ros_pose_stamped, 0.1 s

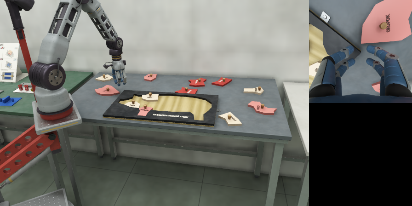R 685 256 82, 1 0 -100, -6 100 0, 30, tips 18 -23 147, 18 23 147, -18 23 147, -18 -23 147. Base. Camera 245 -1328 739, 35 82 -45, 91 -42 -6
pose: {position: {x: 0.6847, y: 0.2563, z: 0.0815}, orientation: {x: -0.031, y: 1.000, z: 0.002, w: 0.005}}
gripper: {position: 0.0296}
thumb: {thumb_x: 0.0184, thumb_y: -0.0229, thumb_z: 0.1467}
index: {index_x: 0.0184, index_y: 0.0228, index_z: 0.1467}
middle: {middle_x: -0.0184, middle_y: 0.0227, middle_z: 0.1466}
ring: {ring_x: -0.0184, ring_y: -0.0225, ring_z: 0.1467}
base: {forward: 0.0000, left: 0.0000, turn_left: 0.000}

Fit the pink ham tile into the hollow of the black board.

pose: {position: {x: 0.6468, y: 0.3026, z: 0.0755}, orientation: {x: -0.083, y: 0.997, z: 0.006, w: 0.003}}
gripper: {position: 0.0294}
index: {index_x: 0.0184, index_y: 0.0221, index_z: 0.1467}
middle: {middle_x: -0.0184, middle_y: 0.0228, middle_z: 0.1465}
ring: {ring_x: -0.0184, ring_y: -0.0220, ring_z: 0.1466}
base: {forward: 0.0000, left: 0.0001, turn_left: 0.000}
